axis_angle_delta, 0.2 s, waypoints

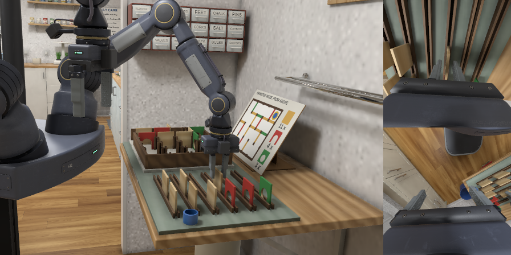R 321 -230 1124, 0 0 -100, 0 100 0, 110. L 525 197 855, 0 0 -100, 88 47 -1, 27. Base. Camera 676 -943 1265, -20 95 -22, 98 22 4

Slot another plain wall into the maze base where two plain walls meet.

right position: 0.0 0.0 0.0
left position: 0.0 0.0 0.0; gripper: 0.0
base: 0.0 0.0 0.0
